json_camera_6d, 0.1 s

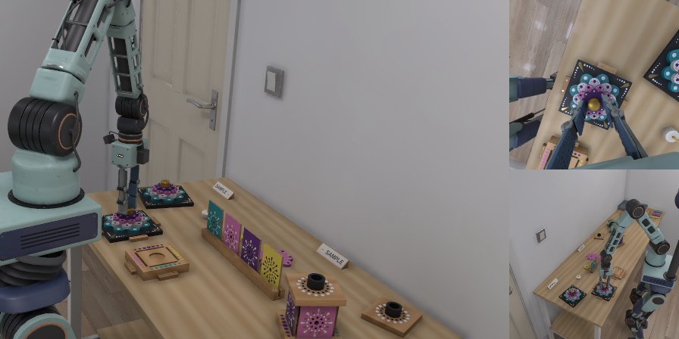R -350 94 1609, -11 94 32, 33 -27 90, 36. Base. Camera 723, 10 -94 -33
{"arm": {"position": [-0.350, 0.094, 1.609], "rotation": [-0.938, -0.203, 0.281, 0.330, -0.272, 0.904], "gripper": 0.036}, "base": [0.000, 0.000, 0.000]}

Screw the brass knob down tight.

{"arm": {"position": [-0.349, 0.094, 1.609], "rotation": [-0.986, -0.057, -0.159, -0.131, -0.333, 0.934], "gripper": 0.036}, "base": [0.000, 0.000, 0.000]}
